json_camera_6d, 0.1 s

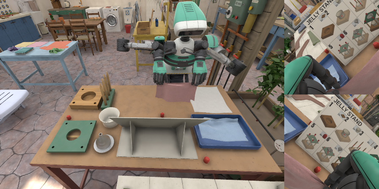R 124 -73 843, 4 82 58, 7 57 -82, 0, tips 16 32 124, 19 47 124, 3 46 125, -13 47 121, -28 49 109. L 322 -72 834, 3 81 58, 22 -57 79, 2, tips 15 -38 123, 23 -50 126, 4 -59 124, -13 -47 122, -28 -49 109. Base. Camera 696, -3 -77 -63
{"right": {"position": [0.124, -0.073, 0.843], "rotation": [0.997, -0.068, 0.034, 0.067, 0.572, -0.817], "gripper": 0.000, "thumb": [0.016, 0.032, 0.124], "index": [0.019, 0.047, 0.124], "middle": [0.003, 0.046, 0.125], "ring": [-0.013, 0.047, 0.121], "little": [-0.028, 0.049, 0.109]}, "left": {"position": [0.322, -0.072, 0.834], "rotation": [-0.976, -0.102, 0.193, 0.216, -0.574, 0.789], "gripper": 0.002, "thumb": [0.015, -0.038, 0.123], "index": [0.023, -0.050, 0.126], "middle": [0.004, -0.059, 0.124], "ring": [-0.013, -0.047, 0.122], "little": [-0.028, -0.049, 0.109]}, "base": [0.000, 0.000, 0.000]}

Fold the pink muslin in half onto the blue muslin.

{"right": {"position": [0.124, -0.073, 0.843], "rotation": [0.997, -0.068, 0.035, 0.068, 0.572, -0.817], "gripper": 0.000, "thumb": [0.017, 0.047, 0.119], "index": [0.019, 0.038, 0.120], "middle": [0.005, 0.042, 0.122], "ring": [-0.013, 0.047, 0.121], "little": [-0.027, 0.049, 0.109]}, "left": {"position": [0.322, -0.072, 0.834], "rotation": [-0.976, -0.101, 0.194, 0.216, -0.575, 0.789], "gripper": 0.000, "thumb": [0.017, -0.051, 0.119], "index": [0.020, -0.038, 0.120], "middle": [0.004, -0.058, 0.124], "ring": [-0.013, -0.048, 0.122], "little": [-0.028, -0.050, 0.109]}, "base": [0.000, 0.000, 0.000]}
